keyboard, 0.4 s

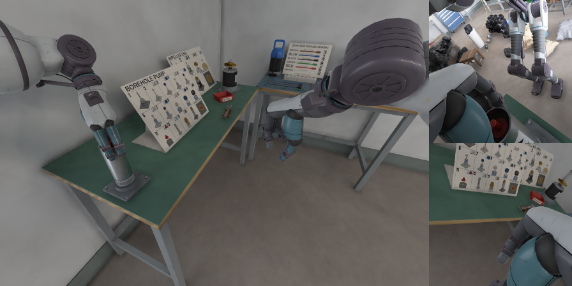R 157 283 354, -1 100 -1, -36 0 93, 16, tips 21 33 153, 23 84 155, 9 54 93. L -303 326 412, 0 100 1, -67 0 74, 50, tips 18 -21 153, 34 -91 155, 9 -92 154. Base. Camera 493, 0 60 80, 100 0 0

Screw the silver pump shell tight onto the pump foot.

R> x1 L> r1 k1 e47 x15 index 0 -1 0 middle 0 -1 0
